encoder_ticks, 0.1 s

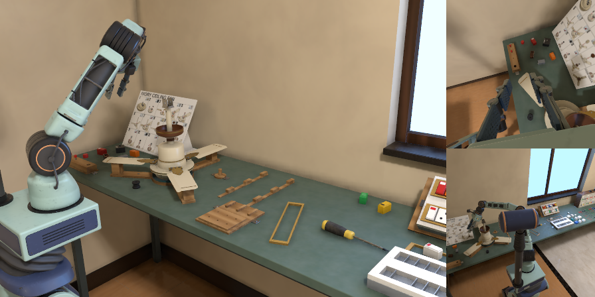R joints 20 39 72 81 -12 60 -47, 499 368 365, 0 57 -82, 100 0 -1, 44. Torso joints 323. Base. Camera -475 -1115 689, 69 65 -31, 67 -74 -3
2278,2492,2872,2970,1910,2735,1518,44,323,0,0,2048

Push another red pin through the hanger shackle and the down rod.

2277,2493,2872,2969,1910,2736,1517,44,323,-20,26,2047
